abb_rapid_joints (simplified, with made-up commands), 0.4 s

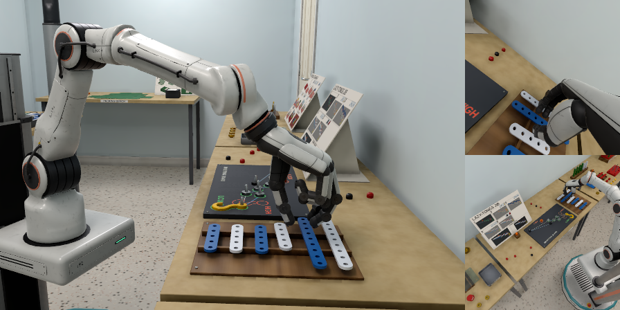R joints 9 20 86 17 52 -64, 739 -9 55, 4 2 -100, 91 42 4, 26, tips 22 42 177, 34 90 178, 9 90 178, -14 57 93, -30 55 85. Torso joints 300. Base. Camera 937 -797 372, -40 89 -24, 91 41 1
MoveAbsJ [9.2,20.0,85.5,17.2,51.8,-64.3], v10, fine, tool0;
g_MoveTo 26.2;
Set_thumb [21.6,42.4,177.0];
Set_index [33.8,89.7,177.6];
Set_middle [9.1,90.2,177.7];
Set_ring [-14.0,57.3,93.4];
Set_little [-30.4,55.5,84.5];
Set_torso [300.4];
Set_base [0.0,0.0,0.0];

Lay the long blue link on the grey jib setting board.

MoveAbsJ [10.3,22.8,82.2,16.8,51.8,-63.9], v80, fine, tool0;
g_MoveTo 25.8;
Set_thumb [21.6,42.5,177.0];
Set_index [33.8,89.8,177.6];
Set_middle [9.1,90.3,177.6];
Set_ring [-14.1,57.5,93.0];
Set_little [-29.8,55.6,84.1];
Set_base [0.1,0.0,0.0];
